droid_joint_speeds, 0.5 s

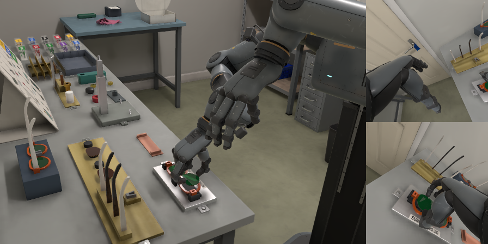R joints 21 54 -46 121 16 -78 73, 536 -198 44, 0 0 -100, 98 -22 0, 22, tips 17 19 108, 26 72 110, 6 44 66, -13 41 59. L joints 91 45 -65 91 -114 84 -115, 582 -19 292, 0 0 -100, -100 0 0, 96, tips 17 13 122, 29 -106 123, 6 -107 125, -18 -107 121. Torso joints 662. Camera 1063 381 618, -58 -67 -46, -76 64 2

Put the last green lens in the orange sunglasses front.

[0.02, 0.02, -0.04, -0.01, 0.00, 0.02, 0.03, 0.92, 0.000, 0.000, 0.000, 0.000, 0.000, 0.000, 0.000, 0.000, 0.000, 0.000, 0.000, 0.000, 0.00, 0.00, 0.00, 0.00, 0.00, 0.00, 0.00, 0.00, 0.000, 0.000, 0.000, 0.000, 0.000, 0.000, 0.000, 0.000, 0.000, 0.000, 0.000, 0.000, -0.002]
